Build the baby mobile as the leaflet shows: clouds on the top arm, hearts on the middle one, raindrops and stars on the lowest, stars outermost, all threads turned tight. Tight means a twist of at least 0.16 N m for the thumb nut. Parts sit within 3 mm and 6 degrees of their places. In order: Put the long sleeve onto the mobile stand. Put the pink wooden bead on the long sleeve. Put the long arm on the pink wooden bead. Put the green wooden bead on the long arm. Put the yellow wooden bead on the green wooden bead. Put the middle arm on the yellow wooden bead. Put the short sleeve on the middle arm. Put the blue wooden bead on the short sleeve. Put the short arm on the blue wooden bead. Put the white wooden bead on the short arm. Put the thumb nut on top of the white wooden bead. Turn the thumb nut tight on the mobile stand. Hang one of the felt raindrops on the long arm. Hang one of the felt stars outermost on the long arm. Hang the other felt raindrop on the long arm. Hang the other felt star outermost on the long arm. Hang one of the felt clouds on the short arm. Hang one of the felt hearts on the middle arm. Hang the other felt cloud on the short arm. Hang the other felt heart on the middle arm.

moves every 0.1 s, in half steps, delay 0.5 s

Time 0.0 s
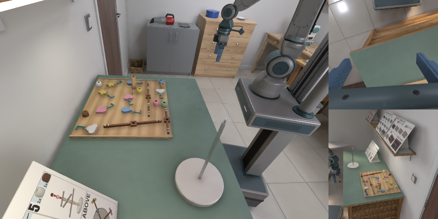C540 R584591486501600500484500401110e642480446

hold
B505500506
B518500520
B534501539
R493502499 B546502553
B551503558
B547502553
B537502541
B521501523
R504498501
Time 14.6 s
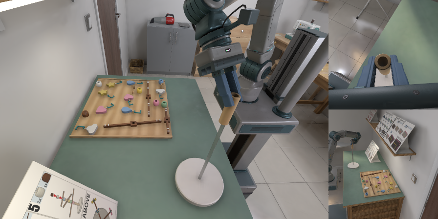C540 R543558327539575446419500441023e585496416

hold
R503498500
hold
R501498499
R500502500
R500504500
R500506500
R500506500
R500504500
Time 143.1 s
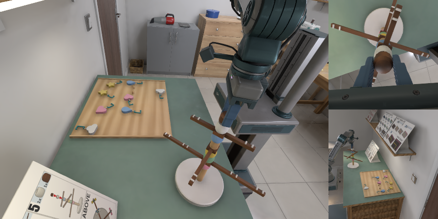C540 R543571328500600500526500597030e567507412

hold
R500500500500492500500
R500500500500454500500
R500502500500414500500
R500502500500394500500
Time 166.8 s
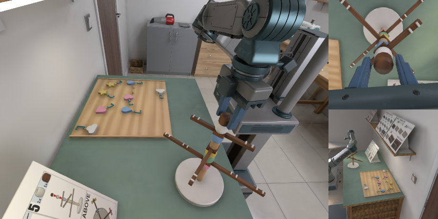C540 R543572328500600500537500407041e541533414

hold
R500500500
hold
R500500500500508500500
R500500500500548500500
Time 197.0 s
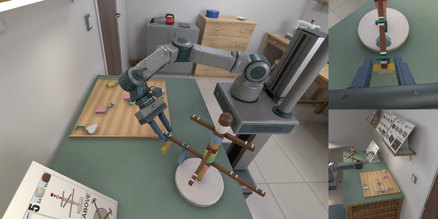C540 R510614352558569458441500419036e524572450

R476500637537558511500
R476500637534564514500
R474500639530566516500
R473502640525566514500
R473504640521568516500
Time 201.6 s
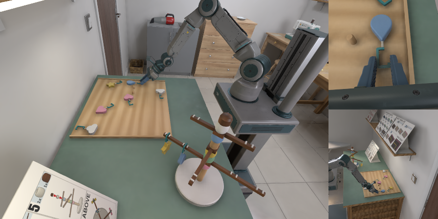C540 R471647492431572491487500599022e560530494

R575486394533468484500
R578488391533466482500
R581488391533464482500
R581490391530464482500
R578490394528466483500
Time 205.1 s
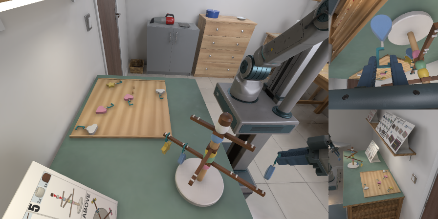C540 R595606318446574540437496422022e620517371

R472504483499498501500
hold
R497500500
hold
hold
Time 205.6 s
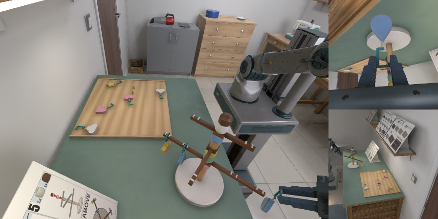C540 R585614300442569543441500420022e617538356

R492500506
R482502513
R467502521500502500500
R455500531e483474514
R445498538e480466520
R443498542e477466523
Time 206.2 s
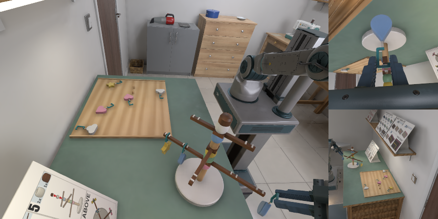C540 R583614299442569542441500419022e616538356

R442498541e475470523
R443498540e475472523
R453500535e479478518
R466500525e484484513
R480498514e493492507
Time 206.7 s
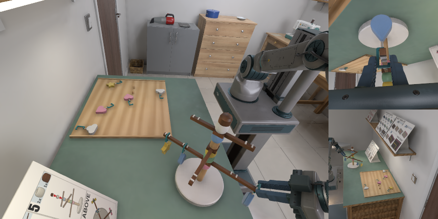C540 R571614308442569543441500420022e611531360

R492498506
hold
hold
R500504500
R500510497
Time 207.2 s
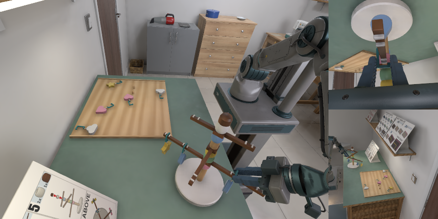C540 R560614316442569543440500420022e606526364

R500512497
R500512497
hold
R500502500500500500514
hold
hold
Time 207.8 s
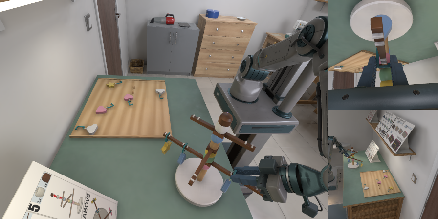C540 R560615315442569543441500420022e606526364

hold
hold
hold
hold
R507488496
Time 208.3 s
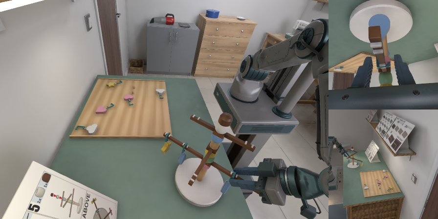C540 R560617315442569543440500420036e606528363

R518472490
R528454489499500499500
R533444496496500499500
R525442528492502500500
R518444566487502501500
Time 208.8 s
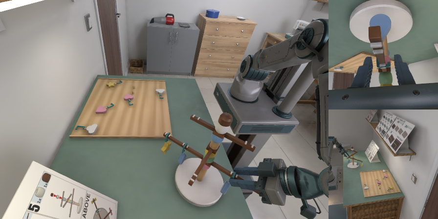C540 R560617315442569543440500420036e606527363

R513440595483504500500e515402598
R511436607480504500500e517402616
R508436613479506499500e515410629
R504440615477506500500
R494444619476508501500
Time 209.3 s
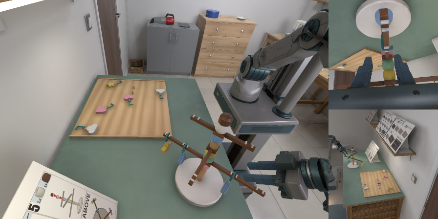C540 R567604317442571540440497420036e609515373

R484450620475510503500
R470460620473514501500
R457468619472516503500
R445480615469516503500
R433490609467518504500
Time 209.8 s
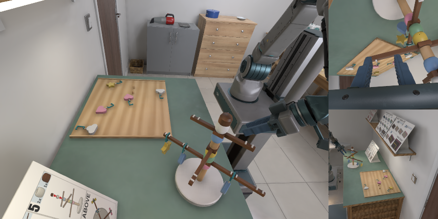C540 R569588346443577527437481424036e613493408

R422502603467520504500
R414512595469522506500
R405522586469524506500
R400530578469524503500e497500506
R394536569470522504500
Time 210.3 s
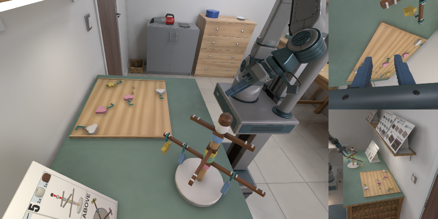C540 R560579374443581514430462439036e617487439

R390540565470522504500
R390544562470522504500
R394544558473522504500
R421534542480516503500
R450518527487510501500
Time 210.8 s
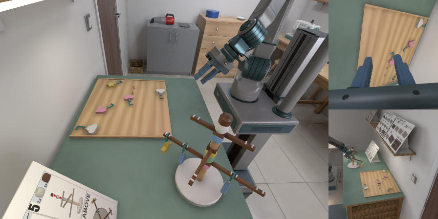C540 R534584401442581500422444472036e620488451

R465508521490506501500
R467508521492506500500e469506491
R466512520492506500500e465506501
R466514523492506500500e462508504
R462518527489508500500
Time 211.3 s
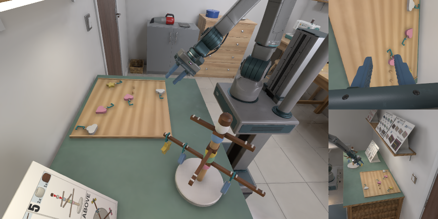C540 R510595415439579492421439499036e607488435

R438526545480512500500
R415538568472516500500
R405546583466518497500
R409544588466518497500
R416542592465518496500
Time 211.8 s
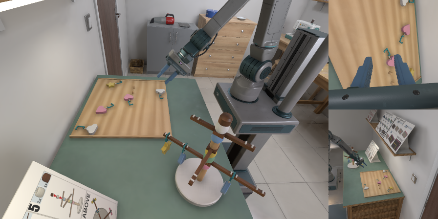C540 R503598420438578490421439508036e600489434

R419540595465516496500
R424540599465516496500
R429540602465514496500
R435538607463512494500
R439536612463512491500
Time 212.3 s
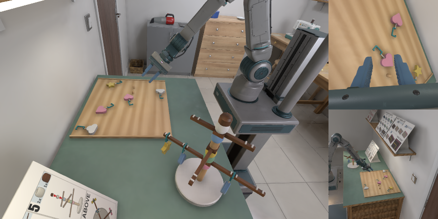C540 R482608437437575479423446534036e576497440

R445534612463510491500
R450532612465508493500
R456532612466508491500
R460534599469508491500
R462546566476506496500
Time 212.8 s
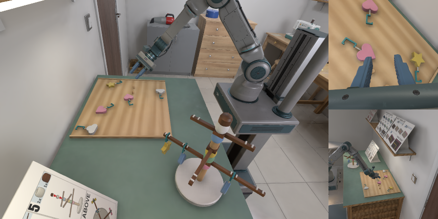C540 R461620467437568462428468562036e550519461

R462554532484502499500
R469548506492502500500
R479532493497502500500
R490514493
hold
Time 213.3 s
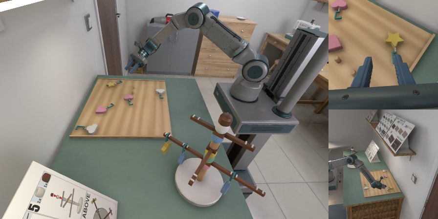C540 R450628493439560448431494572036e541541479

hold
hold
R493510493
R484520487500498500500
R477532480
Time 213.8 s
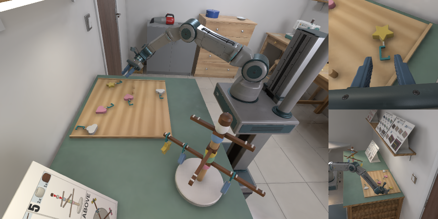C540 R443639496439556444432500574036e538557484

R472536477500498500500
R477530480
R486520486
R494508494
hold
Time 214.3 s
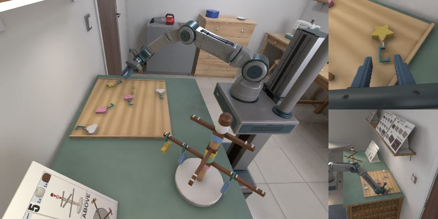C540 R441642495440556443432500573036e537560484

hold
R500500500500500500464
hold
hold
hold
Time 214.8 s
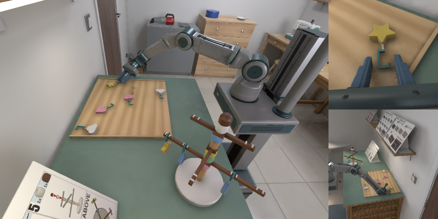C540 R437647491440556443431500573036e534567482

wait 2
R501484499
R504464499501500499500
R521436493507500496500e506424477
R542422486511500492500e514390460
R571426475518498484500
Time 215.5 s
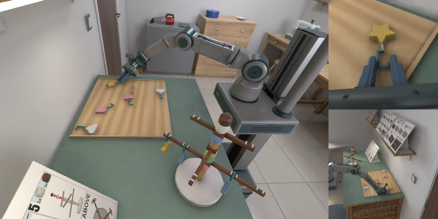C540 R437647491440556443431500573022e534568483

R598444465525498477500
R612454456530496476500
R619454449533494479500
R617456445533490482500
R616456441533488484500
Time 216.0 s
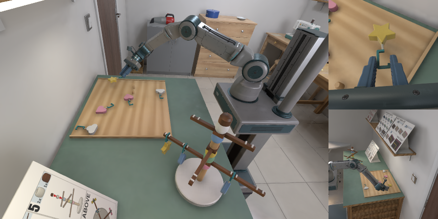C540 R445632488444564448431499573022e538545475

R613458435530484487500
R612458431530482490500
R610460429530478493500
R608460427528476494500
R603460422527472496500
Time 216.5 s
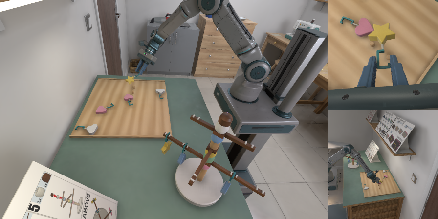C540 R472621476457583465427491568022e550518457

R600460419527470499500
R599462415525466500500
R598464414524464501500
R595464411524464501500
R593464410524462501500
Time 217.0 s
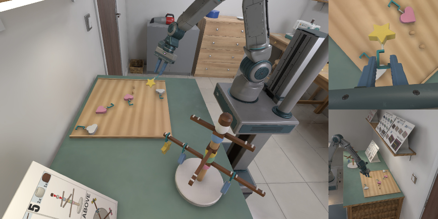C540 R504609455468593483414479546022e582494438

R591462407523460503500
R588464407523460503500
R588468404523460503500
R588472401523462503500
R586478397524464501500e517502511
